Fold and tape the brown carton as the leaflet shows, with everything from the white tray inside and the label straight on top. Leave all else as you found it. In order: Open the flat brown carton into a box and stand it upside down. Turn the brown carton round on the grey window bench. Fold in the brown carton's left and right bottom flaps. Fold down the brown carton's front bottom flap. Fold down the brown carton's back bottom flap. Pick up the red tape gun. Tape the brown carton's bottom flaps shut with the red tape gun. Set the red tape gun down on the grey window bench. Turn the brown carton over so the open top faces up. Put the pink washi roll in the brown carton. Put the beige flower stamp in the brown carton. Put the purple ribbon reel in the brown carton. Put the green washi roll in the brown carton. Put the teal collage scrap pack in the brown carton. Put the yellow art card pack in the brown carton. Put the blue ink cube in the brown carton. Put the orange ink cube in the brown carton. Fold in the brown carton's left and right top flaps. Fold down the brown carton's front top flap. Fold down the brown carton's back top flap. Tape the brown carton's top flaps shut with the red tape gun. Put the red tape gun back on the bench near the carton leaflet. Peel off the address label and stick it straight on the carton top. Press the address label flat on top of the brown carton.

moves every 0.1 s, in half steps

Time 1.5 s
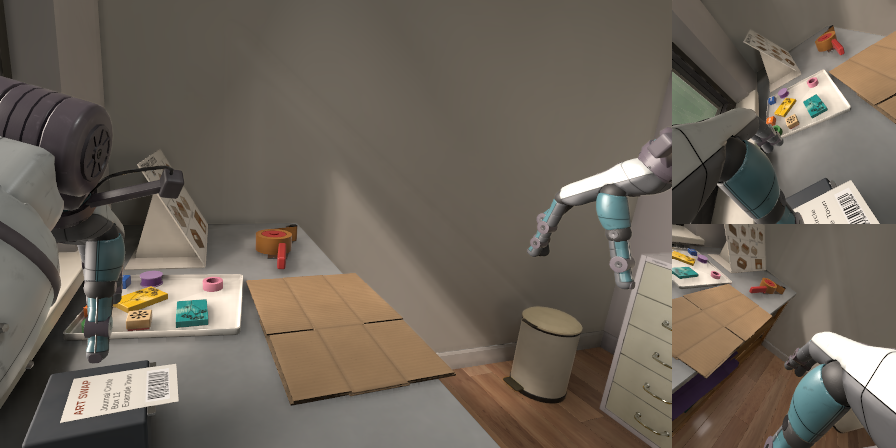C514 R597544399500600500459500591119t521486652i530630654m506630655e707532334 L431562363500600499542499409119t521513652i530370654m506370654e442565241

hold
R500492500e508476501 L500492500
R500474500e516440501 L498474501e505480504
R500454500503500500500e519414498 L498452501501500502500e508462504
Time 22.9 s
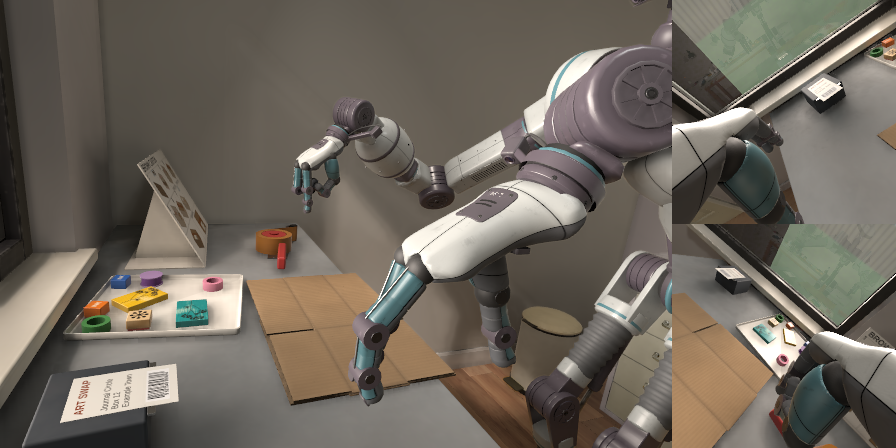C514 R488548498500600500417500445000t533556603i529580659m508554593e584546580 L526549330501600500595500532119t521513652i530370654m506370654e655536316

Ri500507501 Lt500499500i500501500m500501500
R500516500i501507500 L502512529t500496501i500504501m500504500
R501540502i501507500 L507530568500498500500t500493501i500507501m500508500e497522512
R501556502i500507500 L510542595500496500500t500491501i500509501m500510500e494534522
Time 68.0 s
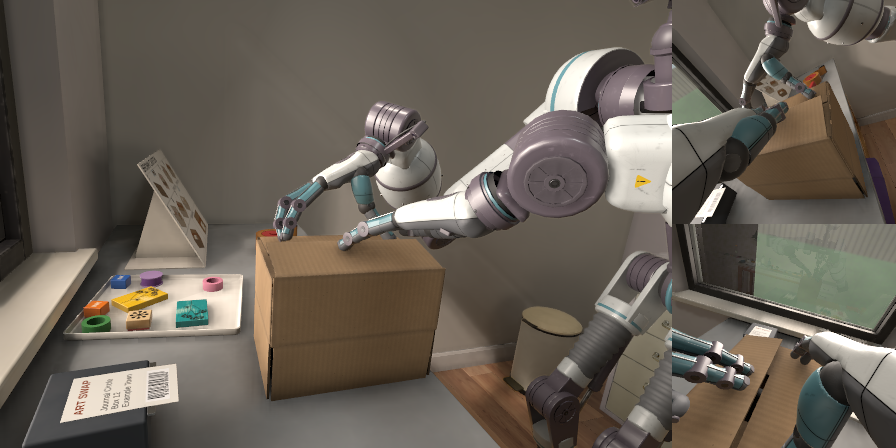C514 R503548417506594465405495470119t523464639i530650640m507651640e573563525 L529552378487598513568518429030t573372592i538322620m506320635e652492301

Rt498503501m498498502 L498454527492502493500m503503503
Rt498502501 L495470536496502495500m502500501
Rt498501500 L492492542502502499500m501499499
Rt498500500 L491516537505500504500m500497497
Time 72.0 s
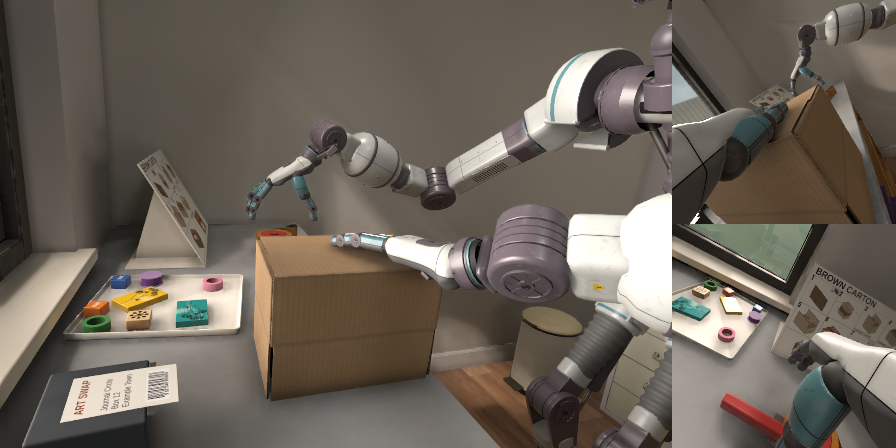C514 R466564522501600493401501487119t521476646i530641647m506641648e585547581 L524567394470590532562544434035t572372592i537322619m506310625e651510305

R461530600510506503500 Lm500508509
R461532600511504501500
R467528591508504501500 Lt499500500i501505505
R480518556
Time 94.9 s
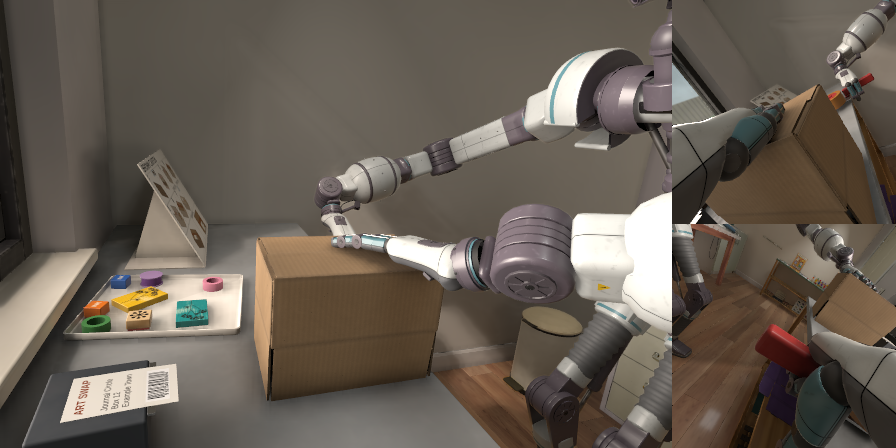C514 R512600531506599485526484405034t509495652i530548584m508551582e594521607 L524567393470590532562543434033t567370592i538323619m506310626e652509305

R503392488490502497500e503452523 Lt501501501
R506400475484502495500e503464518 Lt500501501
R509408465475502491500e503480510 Lt502502501
R515420453470504488500e505494506
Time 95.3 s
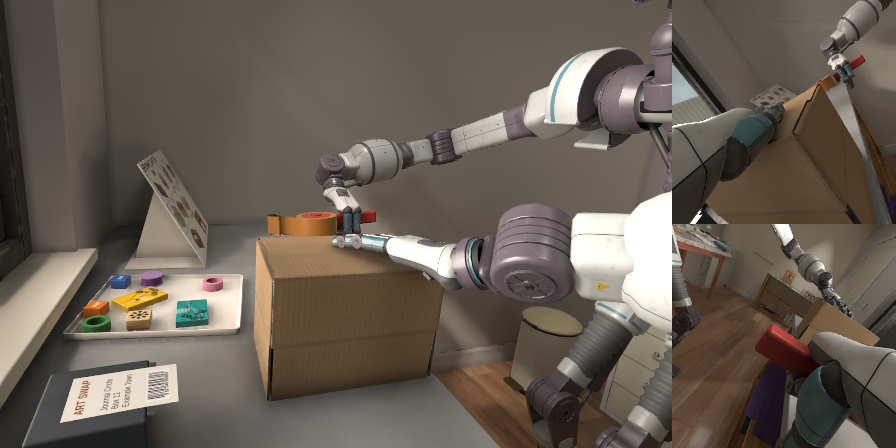C514 R515579526511596476524474407033t509496652i530548584m508551582e595514610 L524567393470590532562543434033t566370592i538323619m506310626e651509305

R515424448466506486500e508502504 Lt501501501
R519428443463506485500e508508501 L503520498m500509510
R518426441463504485500e507512500
R519428443463504485500e506516498 Lt500500501
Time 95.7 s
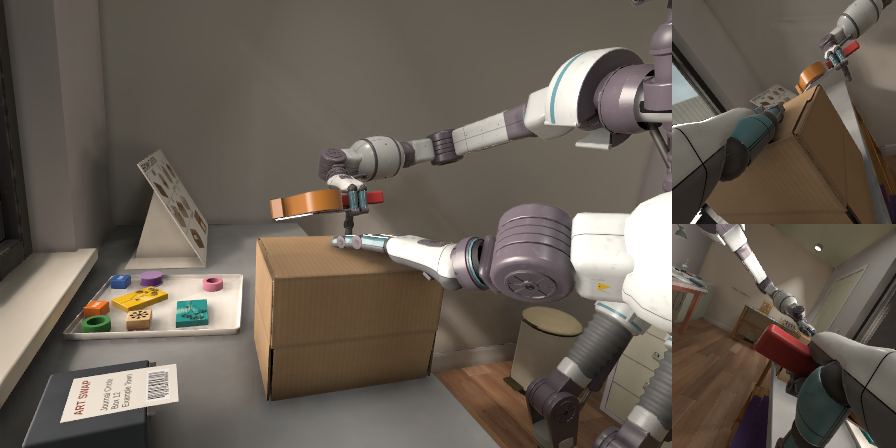C514 R519563514520586453516450415033t509496652i530548584m508551582e596515611 L524567393471590532562543434034t566371592i538323619m506310626e652509305

R519428443463506485500e510518500 Lt500500501m500509509
R521430441463506485500e517540492
R519430440463506485500e524574479
R519430440463506485500e530602464
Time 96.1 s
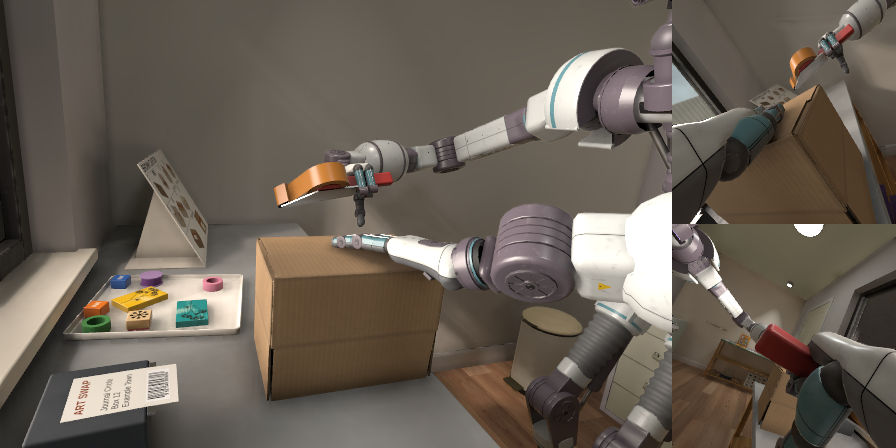C514 R524547500527569433505429429033t509496652i530548584m508551581e599523609 L524567393470590532562543434033t566370592i537323619m506310626e652509305

R519430440463506485500e534618449
R521432439463506488500e536628432
R521432439463506488500e535632415 Lt501501501i500505504
R521430439465506487500e534634396
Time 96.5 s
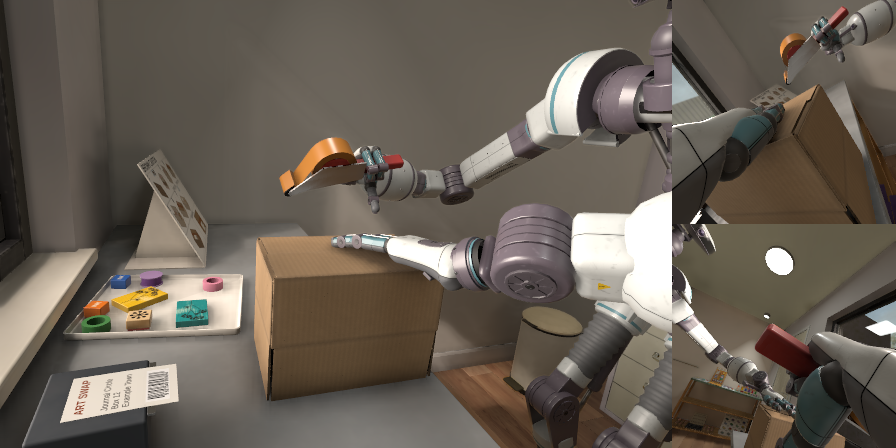C514 R528533489531549419495415447033t509496652i530548584m508551581e606549596 L524567393470590532562543434033t567370592i537323619m506310626e652509305

R520430437465506487500e533630379
R521430436463506485500e528606385
R523430435463504485500 Li500503504m501510510
R524430436465504487500
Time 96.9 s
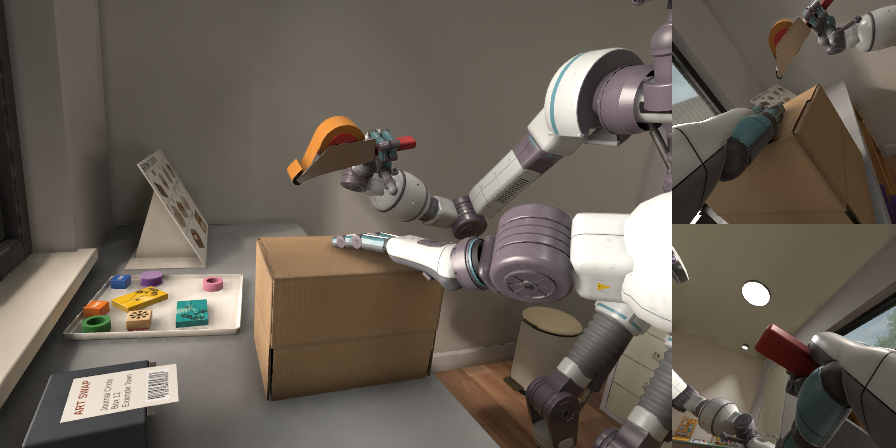C514 R533517476532523408482406470033t509496652i530548584m508551581e612570574 L524567393471590532562543434033t567370592i537323619m506310625e651509305

R521432436465506487500
R522434433467506487500e524562393 Li500506506
R519436430470506488500e523558382 Lt500501500i500505506
R515444421476506485500e512542400 Li500506506
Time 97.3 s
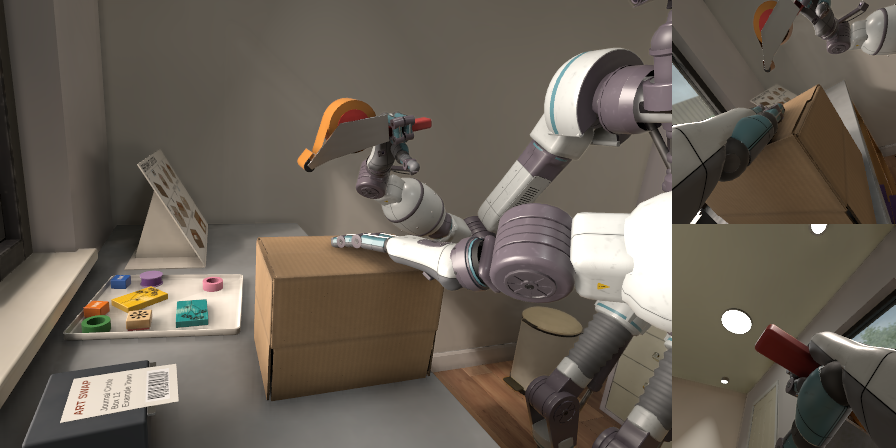C514 R538502462530497405470405494033t509496652i530548584m508551581e617582553 L524567394471590532562543434033t567370592i537323619m506310626e651509305

R507454414485504484500e500524427 Lt501500500
R501468406494502482500e484510449 Li500505506
R495476398501502482500e470498465 Li500506507
R492482390507502482500e459492476 Li500505506
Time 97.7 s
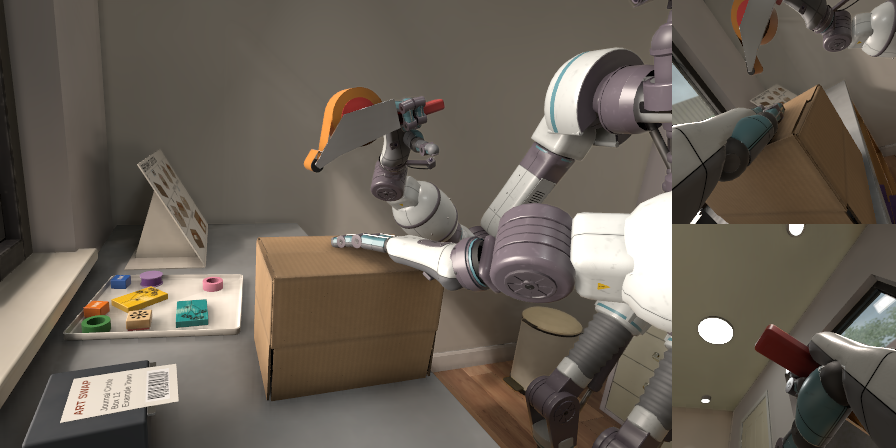C514 R539492441526483405455411503033t509496652i530548584m508551581e614585541 L524567393471590532562543434033t567370591i538323620m506311626e652509305

R489482390509502483500e449484483
R489486390509502483500e441478489 Lt500501501i500504505
R489486390508502481500e434472493
R486488393510502480500 Lm501509510
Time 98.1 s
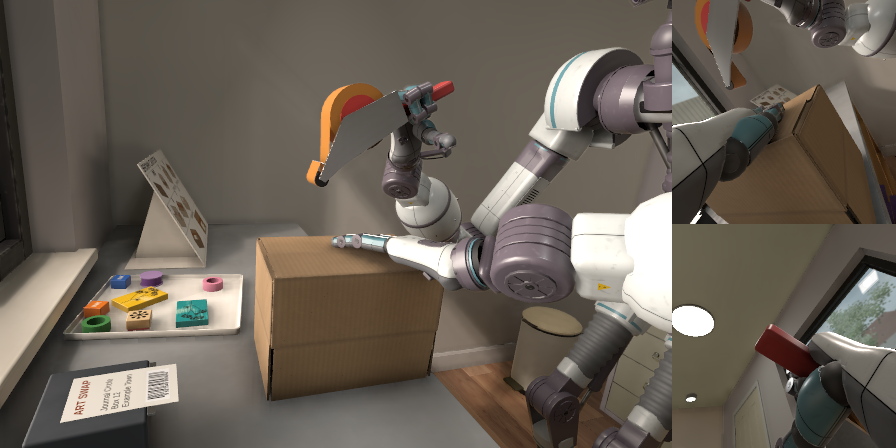C514 R538489418524484404441419499033t509496652i530548584m508551581e603581536 L524567393470590532562543434033t567370591i538323620m506311626e652509305

R482486395511502481500
R468488406513502480500 Lt500501501i500504504
R451492419511502479500 Li500503504
R430496438513502477500
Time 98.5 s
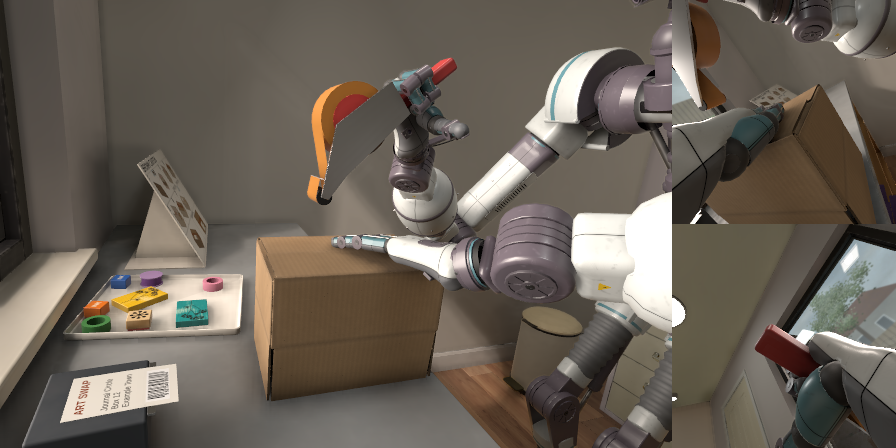C514 R532485398522485404429430495033t509496652i530548584m508551581e585571534 L524567393471590532562543434033t566370591i538322619m506310626e651509305

R412500451513502475500 Li500503503
R398498462515502473500 Lt501501502i500504504m500509509
R392502464515502473500 Li500505505m500509509
R389500467515502473500 Li500503503m500509509
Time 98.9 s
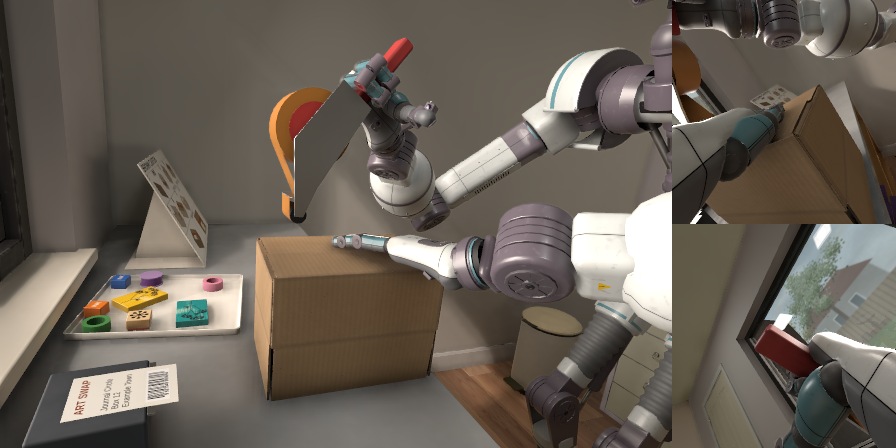C514 R513484388520488403416447490033t509496652i530548584m508551581e565552537 L524567393470590532562543434033t566371592i537323621m506311627e652509305

R389502467516502472500 Lt500500501
R387500468516502472500e413354514 Li500503502
R387500471515504473500e419350507 Li500502501
R415500482512504483500e444382505 Lt501500500i500502501m501508508
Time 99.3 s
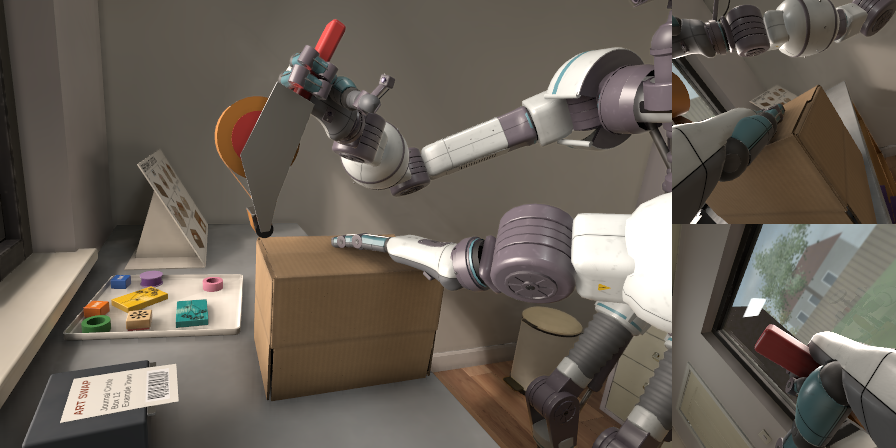C514 R491484381518491402406468486033t509496652i530548584m508551581e548527536 L524567394470590532561544434033t566370592i537323621m506311627e652509305

R456500496510504493500 Lt499500500i501502500
Lt499500500i501501499m501508508
R495502506504502502500 Lt500501500i501501498
Lt499500500i500502500
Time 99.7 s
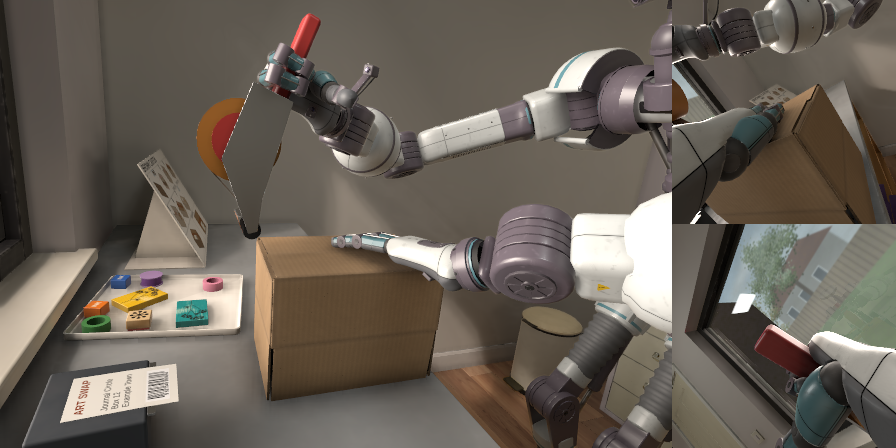C514 R486484380517493402405472486033t509496652i530548584m508551581e545519537 L524567393471590532562543434033t566370592i538322618m506310625e651509305

R494502499504502505500 Li500503502
Lt499500501i500502501m500509510
Li500502502
R480522497504500495500 Lm500510510
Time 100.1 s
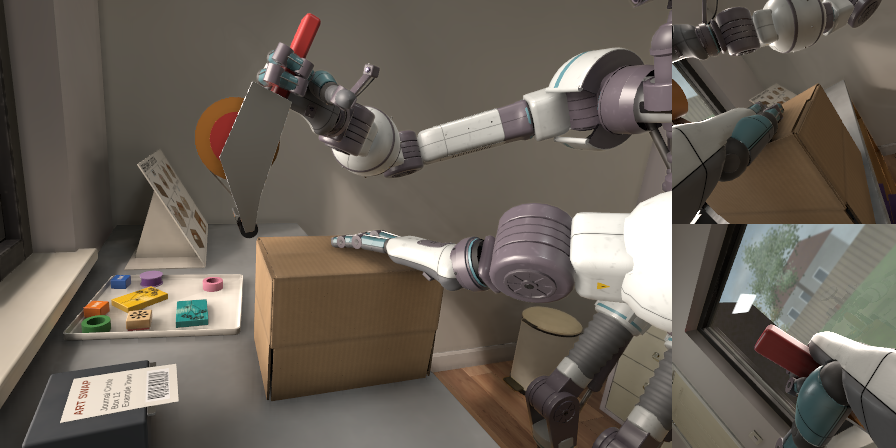C514 R486484380516494401405471487033t509496652i530548584m508551581e545519537 L524567393471590531562543434033t565370591i538323617m506309624e651508305

R454550493507500487500 Lt499500501i499502503m500510511
R444568490509500483500
R451566489508500484500 Li500502504m501510511
R467558493507500487500 Li500502504m501511511
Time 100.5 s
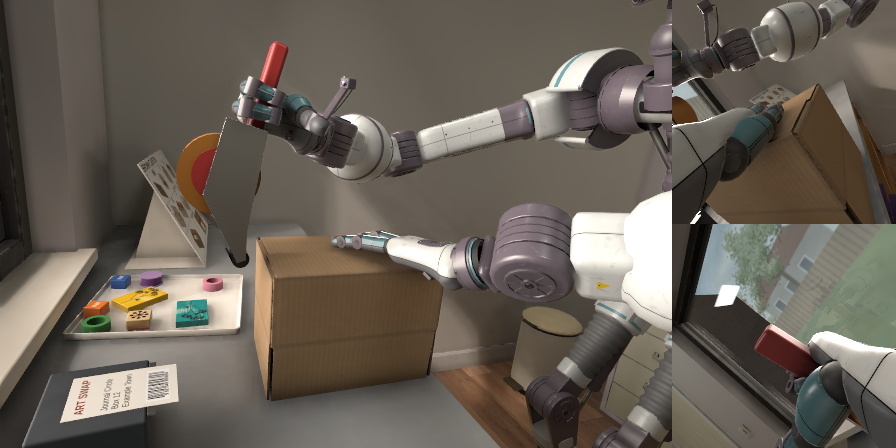C514 R476496378516496401403483485033t509496652i530548584m508551581e544518534 L524567393471590531562543434033t565370591i538323617m506309625e651508305

R476554495506500488500e495486496
R488544497506502488500e489470506 Li500503504m501511511
R499536498509500485500e483446513 Li500503504
R508522501511500481500e474406522 Lt500501501i500503505
